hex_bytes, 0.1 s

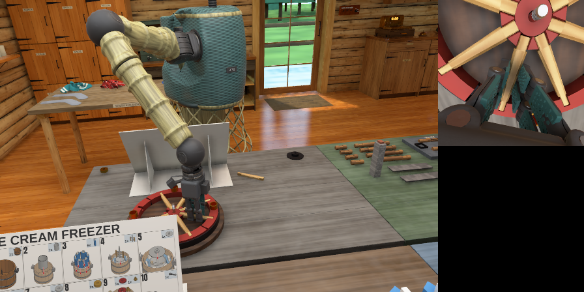R -107 642 836, -1 100 0, 28 0 96, 15. Base. Camera 696, -2 43 90, 100 5 0

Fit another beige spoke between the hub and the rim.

8008057F4800800800BFC800800800
